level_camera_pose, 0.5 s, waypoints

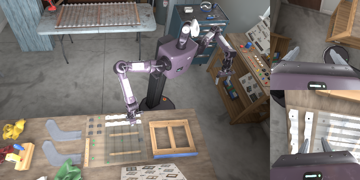R -11 1302 573, -1 100 0, 32 0 -95, 44. L 859 1209 953, 8 93 -36, -98 -1 -22, 110. Base. Camera 1404, 1 82 58, 100 -2 0
R497825393499600500532500405044 L715802488508593464402499478110 B500500500

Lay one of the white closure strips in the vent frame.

R496826394500600500532500405044 L713801488508593464402500478110 B525525458
